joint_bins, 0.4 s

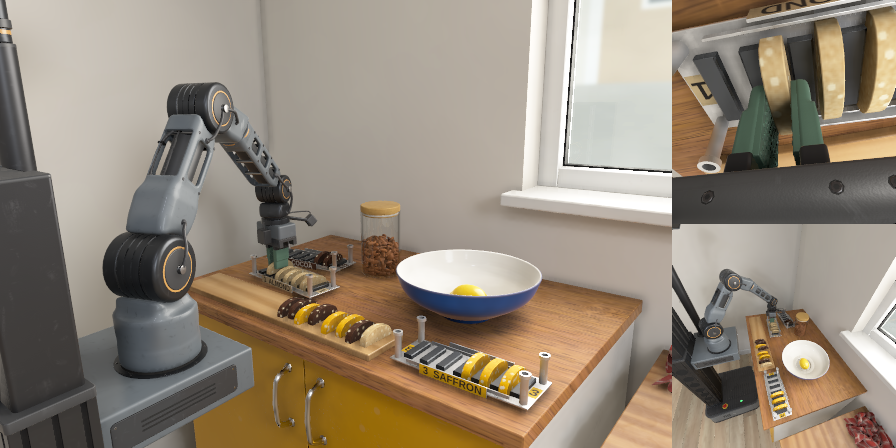R joints -20 30 103 0 48 27, 490 156 945, -1 -1 -100, -11 -99 1, 13. Torso joints 518. Base. Camera -378 -805 1362, 73 64 -24, 65 -76 -3

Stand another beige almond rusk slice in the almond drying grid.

128 130 128 128 127 128 31 128 128 128 128
